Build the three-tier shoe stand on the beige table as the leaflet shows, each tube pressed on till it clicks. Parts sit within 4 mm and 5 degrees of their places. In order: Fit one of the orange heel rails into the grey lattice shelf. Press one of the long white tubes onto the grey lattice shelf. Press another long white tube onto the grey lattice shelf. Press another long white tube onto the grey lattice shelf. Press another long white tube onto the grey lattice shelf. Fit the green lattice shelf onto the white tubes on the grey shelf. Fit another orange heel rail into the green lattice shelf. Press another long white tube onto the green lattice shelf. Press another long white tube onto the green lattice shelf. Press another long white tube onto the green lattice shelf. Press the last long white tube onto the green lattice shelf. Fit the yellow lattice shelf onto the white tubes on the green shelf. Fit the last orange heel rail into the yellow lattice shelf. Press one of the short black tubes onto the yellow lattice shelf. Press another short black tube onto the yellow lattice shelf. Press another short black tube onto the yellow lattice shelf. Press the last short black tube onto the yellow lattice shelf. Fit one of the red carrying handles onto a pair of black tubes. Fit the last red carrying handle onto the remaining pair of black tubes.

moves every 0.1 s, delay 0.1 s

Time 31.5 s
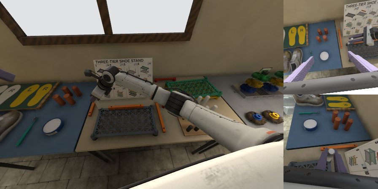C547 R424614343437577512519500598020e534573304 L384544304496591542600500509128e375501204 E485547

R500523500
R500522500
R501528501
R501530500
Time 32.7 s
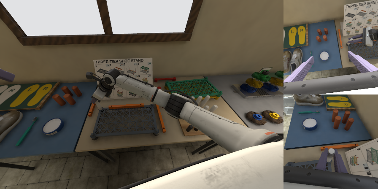C547 R424615343436576512519500598020e535574303 L384544304496591542600500509128e375501204 E485547

hold
R501503499499500499519
R501506500
hold
R500501500500500498500
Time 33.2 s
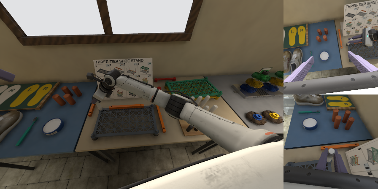C547 R424617343436576512519500598020e535575303 L384544304496591542600500509128e375501204 E485547

hold
hold
hold
hold
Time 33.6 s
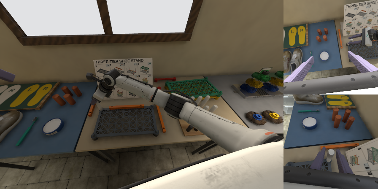C547 R424617343437577512519500598039e534574303 L384544304496591542600500509128e375501204 E485547

R503486499
R507472499500499500500e509489510
R520466500500497500500
R533468500500495500500
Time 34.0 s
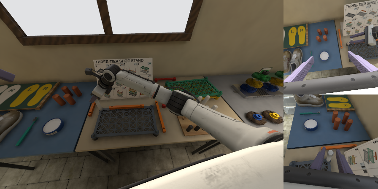C547 R428607343437577511517500599039e539570307 L384544304496591542600500509128e375501204 E485547

R542476500500494500500
R548485500499493500500
R551492500499492500500
R552496500500492500500
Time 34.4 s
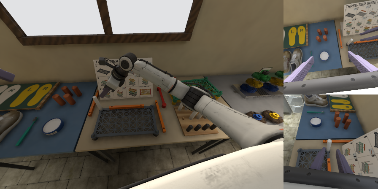C547 R449599343436577505507500600039e556571310 L384544304496591542600500509128e375501204 E485547

R552500499500493500500
R552502499499493500500
R552503500499492500500
R552504500499492500500
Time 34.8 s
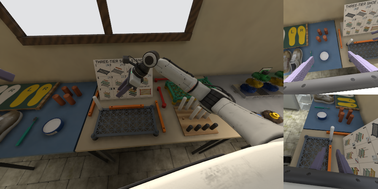C547 R471599343436576498496500600039e575573307 L384544304496591542600500509128e375501204 E485547

R552503499500492499500
R552503499500492499500
R552503499499493500500
R552502500499493500500
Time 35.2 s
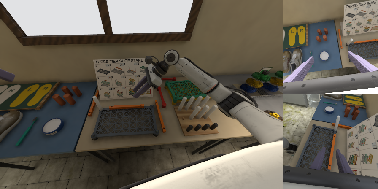C547 R495600343436577490485500599039e591572302 L384544304496591542600500509128e375501204 E485547

R552502500500492500500
R552503500500493499500
R552503500500493499500e525489488
R552503500500492500500e523488489
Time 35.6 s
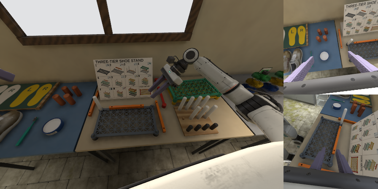C547 R518601343438577484474500597039e603569296 L384544304496591542600500509128e375501204 E485547

R551502500500493500500
R550502500499493499500
R550503499499493499500
R550504500500493500500
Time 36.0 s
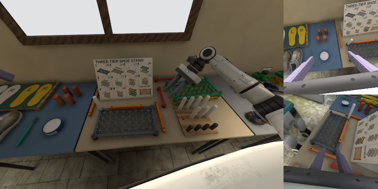C547 R538602343440577477465500594039e609565292 L384544304496591542600500509128e375501204 E485547

R548506500500493500500
R544507500500494499500
R536508500500495499500
R526509499500496499500
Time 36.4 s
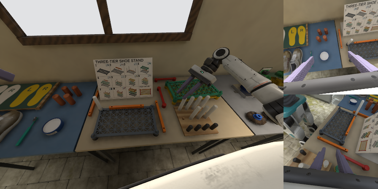C547 R560605343442576471455500589039e614562290 L384544304496591542600500509128e375501204 E485547

R513506499
hold
hold
hold
